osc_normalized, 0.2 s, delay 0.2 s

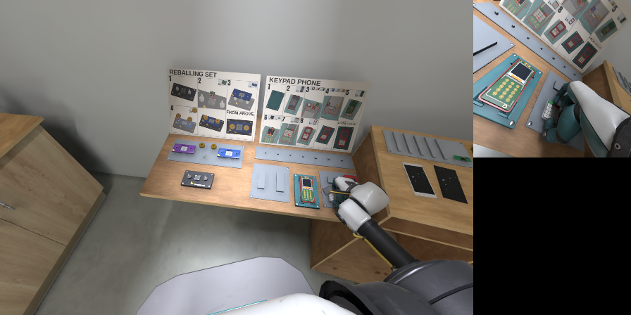R 345 -457 6, 0 0 -100, 92 -40 0, 21, tips 16 21 107, 17 71 108, 6 43 68, -10 41 60, -21 40 55. Base. Camera 64 -21 701, 61 -12 -78, -20 -98 0

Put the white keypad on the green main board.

[0.004, 0.008, 0.045, 0.000, 0.000, 0.000, 0.88, 0.000, 0.000, 0.000, 0.000, 0.000, 0.000, 0.000, 0.007, -0.007, 0.000, 0.000, 0.000, 0.000, 0.000, 0.000, 0.000, 0.000, 0.000]
